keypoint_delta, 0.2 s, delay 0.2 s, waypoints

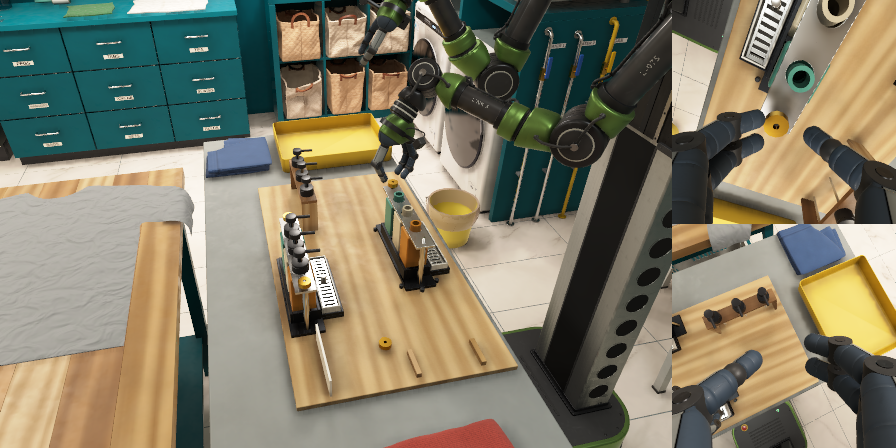R 67 429 1292, -47 87 15, 15 -9 98, 36, tips 0 -27 146, 12 25 146, -12 25 146. L 128 654 1106, -3 100 2, -84 -2 -54, 32, tips 0 25 145, 12 -24 146, -12 -24 146. Base. Camera 835, -1 59 81, 100 1 0

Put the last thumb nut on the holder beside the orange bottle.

R501500498499500497501499506t500499500i500500500m500500500 L519491391446483503441499522t500501500i500498500m500498500 B500500500
